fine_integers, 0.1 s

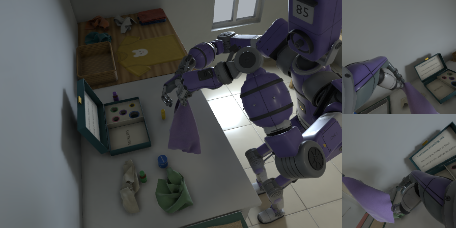R 551 -145 230, 0 99 -17, 100 0 0, 41, tips 15 19 125, 21 75 125, 4 75 125, -13 76 122. L 578 59 433, 32 -23 -92, -93 8 -35, 0, tips 15 -42 125, 23 -52 126, 3 -46 125, -13 -47 121. Base. Camera 745 625 971, -14 -68 -72, -97 26 -5
55073,-14454,22998,-13379,-13314,-11205,4146,1493,1857,12453,2121,7496,12540,374,7511,12530,-1263,7578,12178,57847,5891,43264,-19864,22417,-6060,0,1455,-4246,12515,2288,-5245,12629,345,-4553,12488,-1275,-4699,12145,0,0,0

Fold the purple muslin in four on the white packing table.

55073,-14451,22999,-13378,-13314,-11206,4168,1503,1834,12454,2117,7524,12536,378,7537,12524,-1260,7595,12174,57851,5887,43250,-19865,22417,-6062,0,1610,-5423,12118,2076,-4219,12240,388,-4346,12384,-1274,-4692,12145,-3,-10,0
